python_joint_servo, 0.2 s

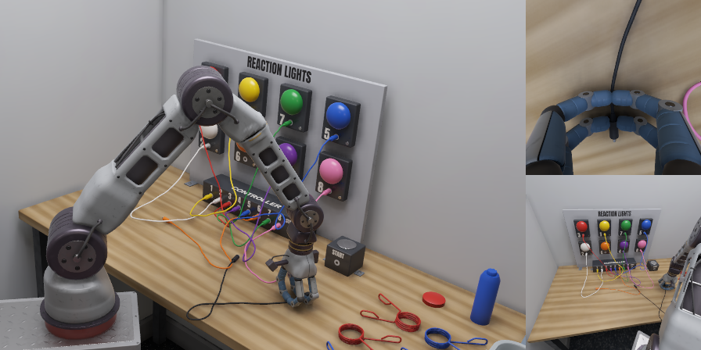R joints 89 33 111 0 35 -105, 322 -517 -1, 0 0 -100, 96 27 0, 0, tips 19 -8 130, 18 5 131, -18 11 130, -18 -12 130. Torso joints 301. Base. Camera -925 -73 893, 89 -24 -39, -23 -97 8
arm.servo_j([1.553, 0.581, 1.945, -0.002, 0.612, -1.826])
arm.gripper.move(0.000)
arm.move_thumb(0.019, -0.008, 0.130)
arm.move_index(0.018, 0.005, 0.131)
arm.move_middle(-0.018, 0.011, 0.130)
arm.move_ring(-0.018, -0.012, 0.130)
torso.move(0.301)
base.move(0.000, 0.000, 0.000)

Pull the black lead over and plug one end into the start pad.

arm.servo_j([1.554, 0.586, 1.947, 0.001, 0.601, -1.831])
arm.move_thumb(0.019, 0.007, 0.120)
arm.move_index(0.018, -0.017, 0.115)
arm.move_middle(-0.018, -0.008, 0.117)
arm.move_ring(-0.018, 0.008, 0.117)
